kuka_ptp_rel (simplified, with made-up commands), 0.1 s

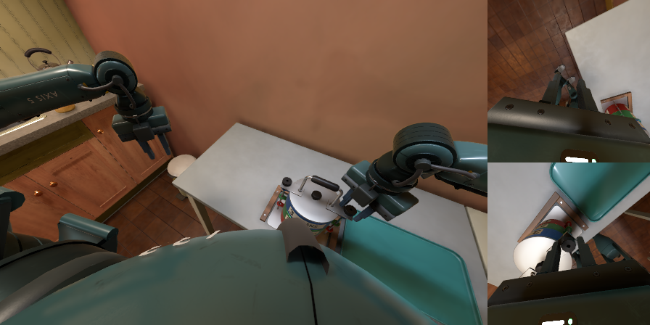R joints 82 55 -86 129 -95 91 121, 348 -190 185, 0 0 -100, -74 -67 0, 32. L joints 96 80 -90 123 -86 94 -98, 354 338 237, 0 0 -100, 61 -79 0, 33. Torso joints 489. Base. Head 16 49. Camera 104 21 564, 64 18 -75, 27 -96 0

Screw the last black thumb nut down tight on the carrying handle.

R: PTP_REL {A1 1.17, A2 0.03, A3 -0.81, A4 0.05, A5 0.61, A6 -0.28, A7 -10.92}
L: PTP_REL {A1 0.26, A2 -0.02, A3 0.20, A4 -0.04, A5 0.29, A6 0.35, A7 0.00}
SET_torso({t1 -2.4})
